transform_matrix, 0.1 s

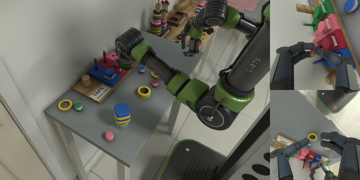R 336 -117 150, 13 10 -99, -70 71 -2, 26, tips 0 -22 129, 12 21 131, -12 20 130. L 569 52 132, 64 -58 -50, -38 32 -87, 0, tips 0 9 129, 12 -9 131, -12 -8 131. Base. Camera 135 650 689, 35 -59 -72, -84 -53 3
right matrix: -0.698 -0.705 0.127 0.336 -0.699 0.709 0.095 -0.117 -0.157 -0.022 -0.987 0.150; gripper: 0.026; thumb: 0.000 -0.022 0.129; index: 0.012 0.021 0.131; middle: -0.012 0.020 0.130
left matrix: -0.667 -0.376 0.643 0.569 -0.745 0.324 -0.584 0.052 0.011 -0.868 -0.496 0.132; gripper: 0.000; thumb: 0.000 0.009 0.129; index: 0.012 -0.009 0.131; middle: -0.012 -0.008 0.131
base: 0.000 0.000 0.000

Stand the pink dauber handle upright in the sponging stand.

right matrix: -0.698 -0.704 0.127 0.336 -0.698 0.710 0.096 -0.117 -0.158 -0.022 -0.987 0.150
left matrix: -0.869 -0.067 0.491 0.600 -0.376 0.734 -0.565 0.029 -0.323 -0.676 -0.663 0.131; gripper: 0.001; thumb: 0.000 0.006 0.128; index: 0.012 -0.007 0.129; middle: -0.012 -0.006 0.130
